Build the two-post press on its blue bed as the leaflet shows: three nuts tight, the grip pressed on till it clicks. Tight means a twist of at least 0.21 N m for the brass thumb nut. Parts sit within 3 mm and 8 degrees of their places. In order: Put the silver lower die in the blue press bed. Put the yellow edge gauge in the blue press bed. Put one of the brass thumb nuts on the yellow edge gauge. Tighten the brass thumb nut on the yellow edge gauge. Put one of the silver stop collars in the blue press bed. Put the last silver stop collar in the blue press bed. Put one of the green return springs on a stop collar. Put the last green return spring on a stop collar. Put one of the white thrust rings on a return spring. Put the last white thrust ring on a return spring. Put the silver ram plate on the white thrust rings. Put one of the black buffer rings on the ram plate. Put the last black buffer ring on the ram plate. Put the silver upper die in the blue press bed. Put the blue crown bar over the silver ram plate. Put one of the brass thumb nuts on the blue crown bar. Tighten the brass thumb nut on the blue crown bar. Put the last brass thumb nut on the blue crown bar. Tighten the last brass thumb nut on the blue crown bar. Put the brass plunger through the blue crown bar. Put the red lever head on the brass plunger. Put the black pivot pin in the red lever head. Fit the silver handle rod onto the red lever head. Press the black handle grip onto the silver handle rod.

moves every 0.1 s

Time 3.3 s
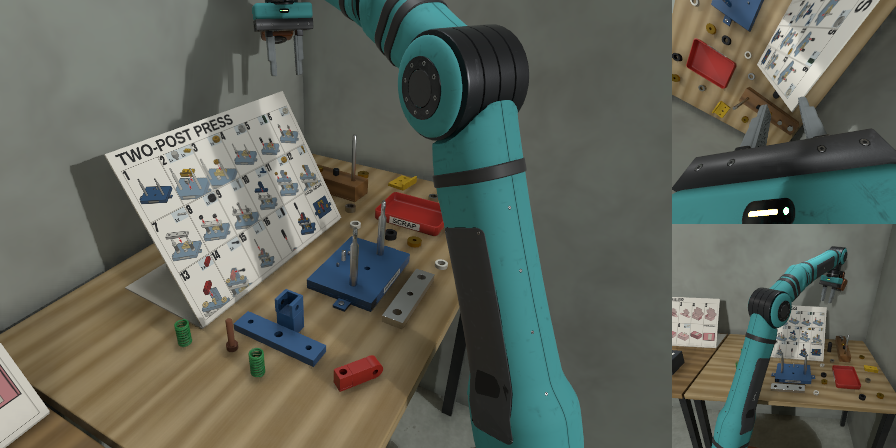C530 R476556497505598481403500477040

R499519532495525499503
R498520531495525500500
R498521530496525500495
R498523529496525500500
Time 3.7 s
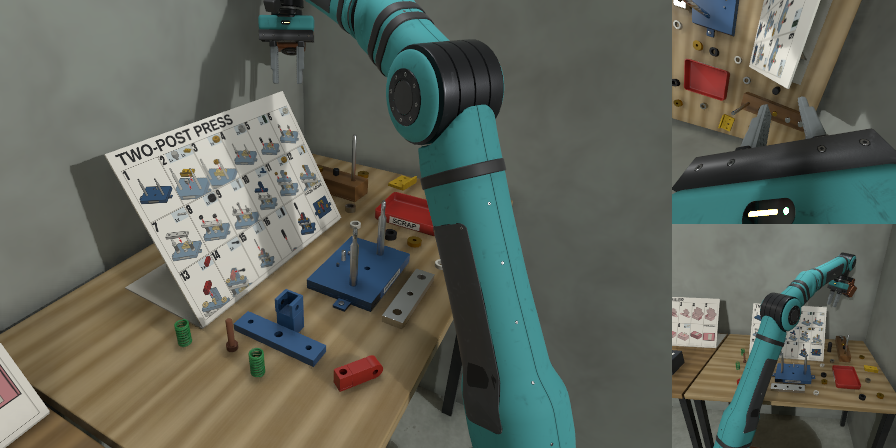C530 R476563508499597475400500504038

R498524528496525500500
R498526528495526501500
R497527527495526501500
R497528526496526502500
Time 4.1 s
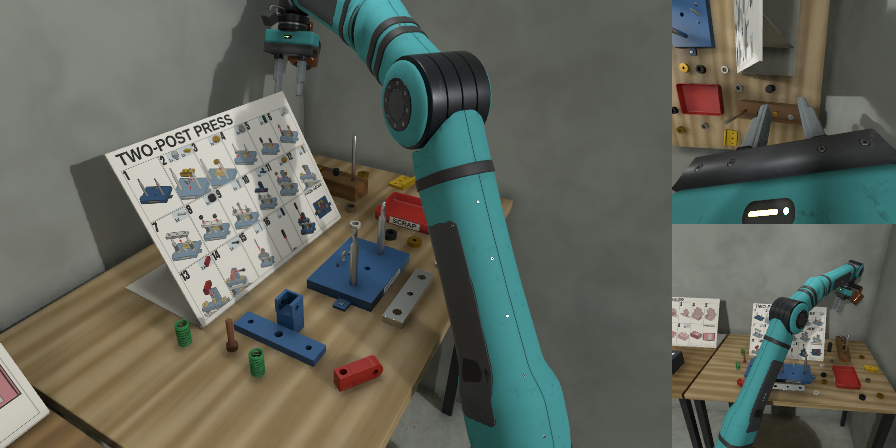C530 R475571517491595471405500532038

R498528525496525502500
R497529523496525502500
R497530523496525503500
R497531522496525503500
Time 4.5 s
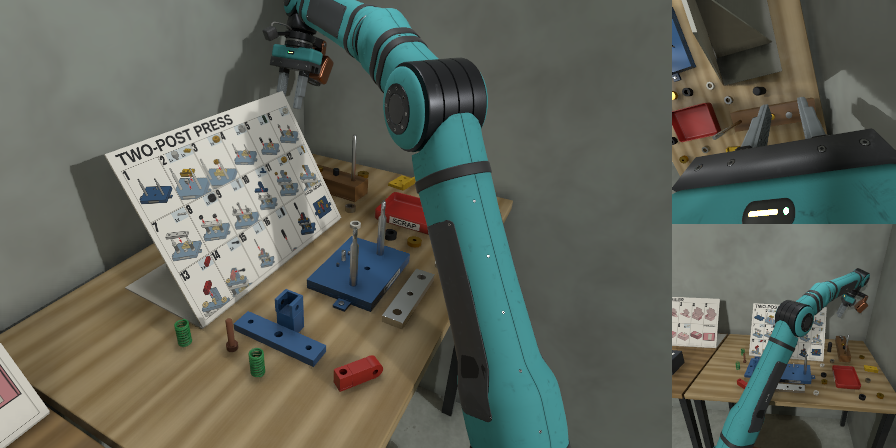C530 R474580524482594471415500553038

R497532521497525503500
R497533519497525503500
R497533518497526504500
R497534517497526504500
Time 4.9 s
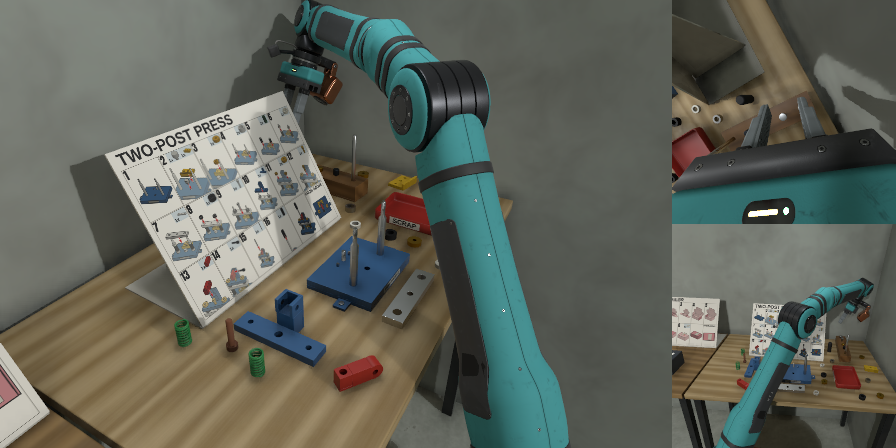C530 R472592531469592474436500577038

R497534517498526504500
R497535516498525504500
R497535514499525504500
R498533512499523504500
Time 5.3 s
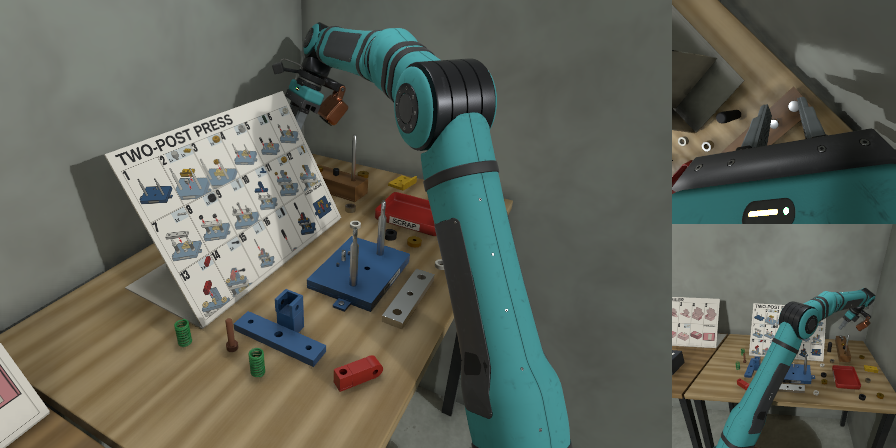C530 R471604536459590482459500591038

R499530509499518503500
R499522506500512502500
R500513502500507501500
R500504500
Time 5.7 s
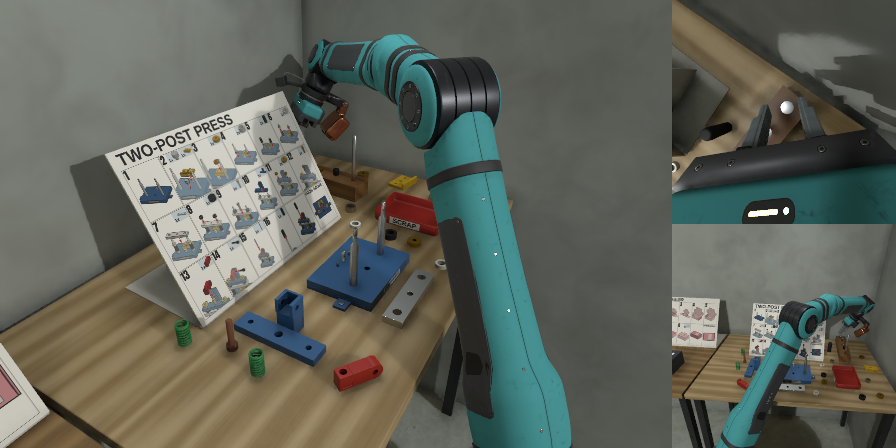C530 R471611539455588487472500596038

hold
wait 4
R501497498
R501496498
hold
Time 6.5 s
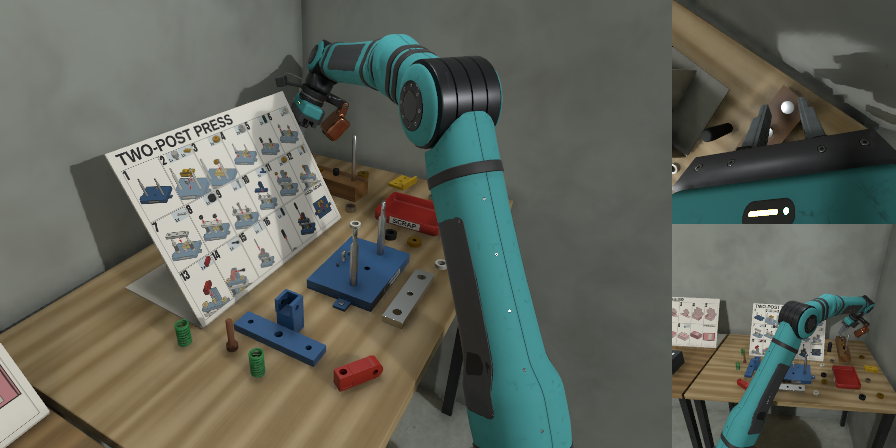C530 R471611538455588487473500596038

hold
R501498499
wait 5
R499508500
R498518501
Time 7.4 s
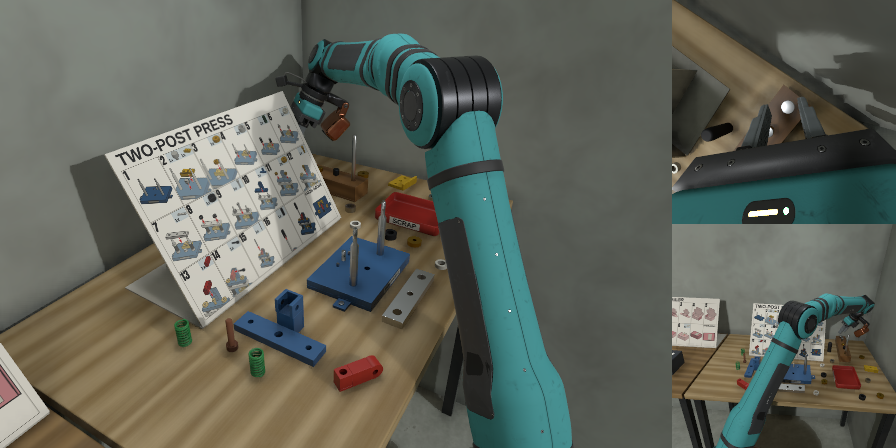C530 R471611538455588487473500596038

R498524501500499501500
R499522500
R500513500
R501506499
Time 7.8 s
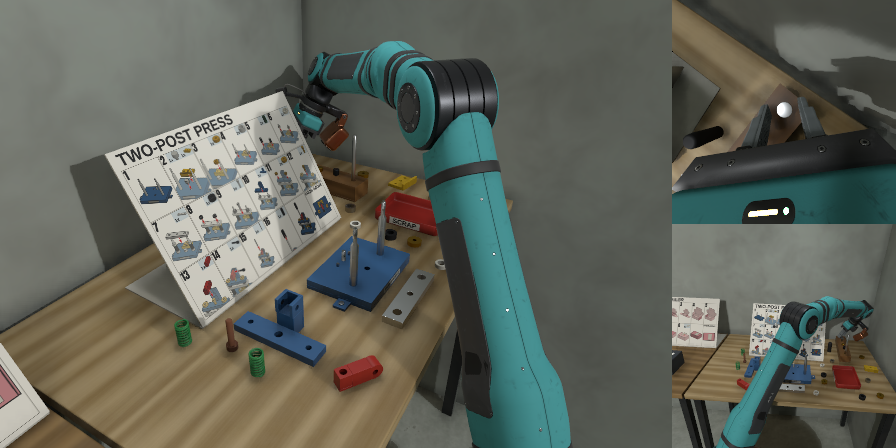C530 R470618539455588487472500596038

hold
R501499499500500500462
hold
hold
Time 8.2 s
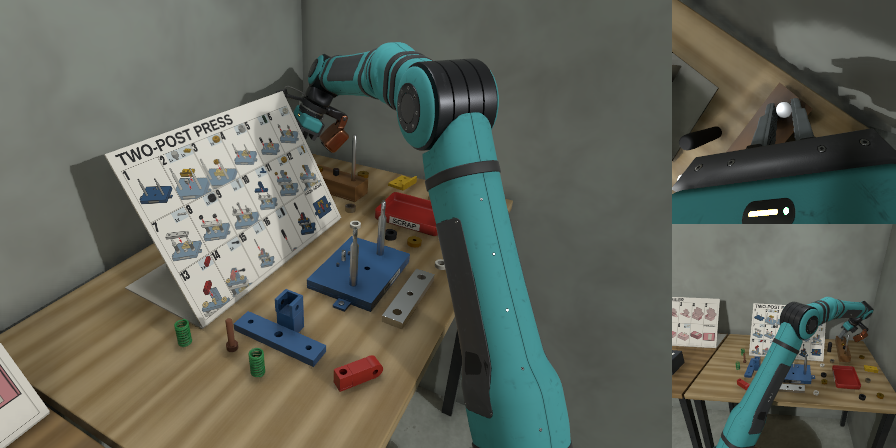C530 R470619539455588487472500596020

hold
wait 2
R501489499
R501478499
R501464499
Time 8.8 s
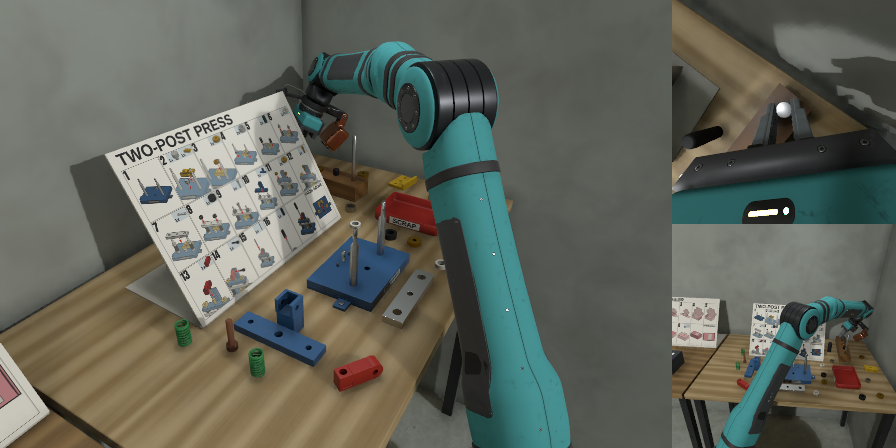C530 R470617539455588487472500596020

R501456498
R500458498
R500466499
R500478499
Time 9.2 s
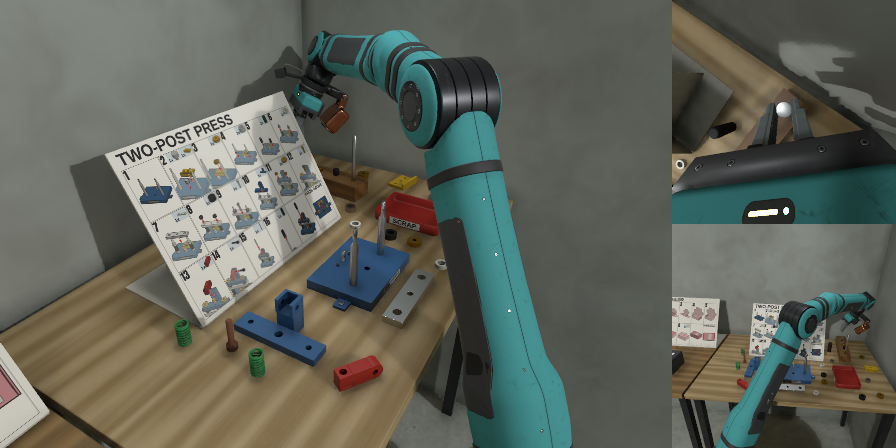C530 R470605539455588487472500596020

hold
hold
hold
hold
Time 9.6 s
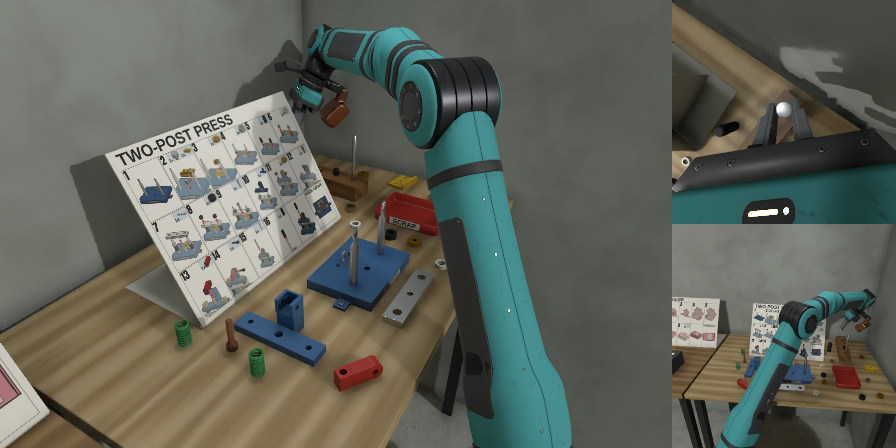C530 R470602539455588487472500596020

R512493498
R524488496
R538482483
R544478467501501500500
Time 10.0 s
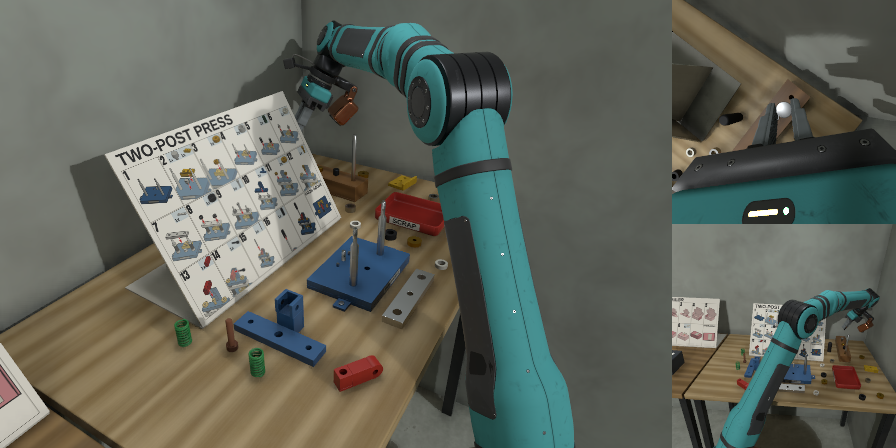C530 R477599537454588487472500596020

R543477451501503500500
R540479440500506499500
R534483435500509499500
R531486432500512499500
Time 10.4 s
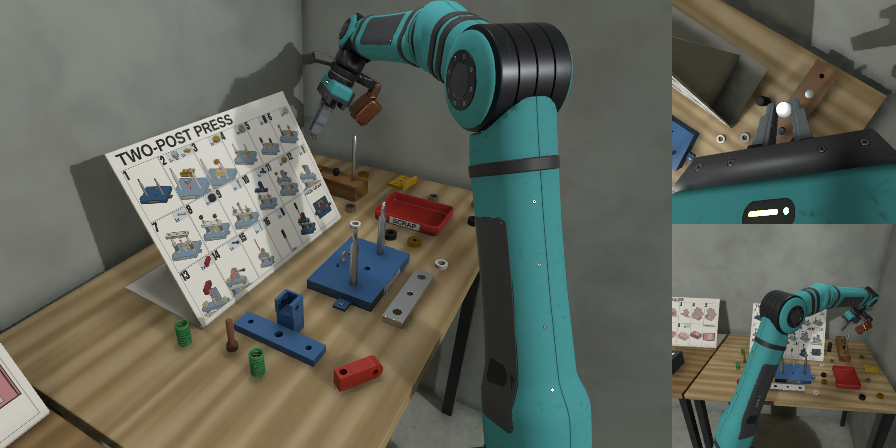C530 R489593519454588490479500598020

R528488430500514500500
R526490429500515500500
R524492428499515500500
R522494428499514499500
